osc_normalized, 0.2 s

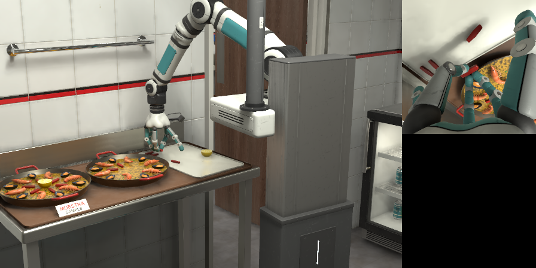R 601 208 75, 0 -1 -100, -25 97 -1, 13, tips 0 -14 147, 106 -34 135, 9 12 147, -8 12 147, -108 -35 133. Base. Camera -1373 1090 705, 85 -46 -26, -48 -88 0

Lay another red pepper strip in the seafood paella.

[-0.172, 0.214, 0.031, -0.015, 0.020, -0.033, 0.89, 0.000, 0.000, 0.000, 0.000, 0.000, 0.000, 0.006, -0.004, 0.000, 0.000, 0.000, 0.000, 0.008, 0.004, 0.009, 0.000, 0.000, 0.000]
